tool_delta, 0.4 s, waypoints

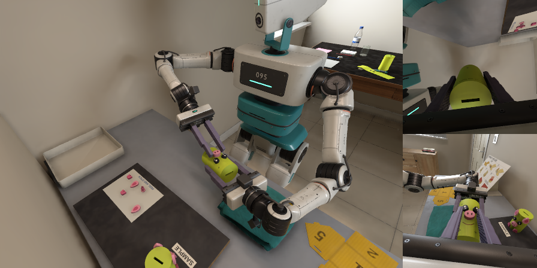R 25 465 494, 47 41 -78, -86 1 -51, 36. L 31 524 484, -50 14 85, -86 0 -51, 69. Base. Camera 715, -3 62 78, 100 5 0

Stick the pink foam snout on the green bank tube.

R505500495500500500505 L500500500500500500496 B500500500
